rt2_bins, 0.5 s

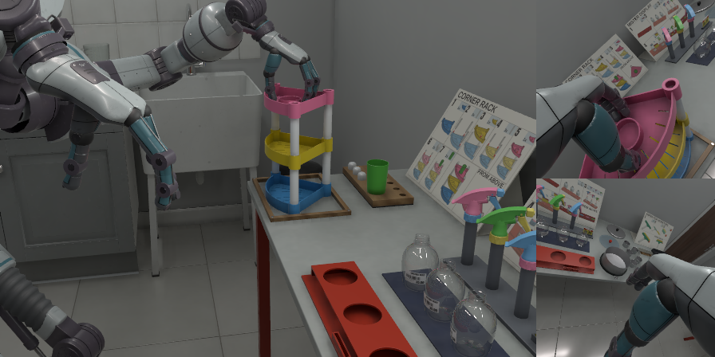R 614 -322 358, 0 0 -100, 100 0 0, 119, tips 21 -14 152, 30 130 154, 6 130 155. L 577 520 290, 1 -1 -100, -99 -14 -1, 67, tips 22 -13 153, 33 -101 155, 9 -101 155. Base. Camera 1031 -910 624, -32 88 -35, 94 34 -1

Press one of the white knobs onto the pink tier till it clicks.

0 128 128 128 128 128 128 0 128 128 128 128 128 128 128 128 128 130 130 149 128 128 128 125 128 122 128 129 131 128 128 134 128 128 128 128
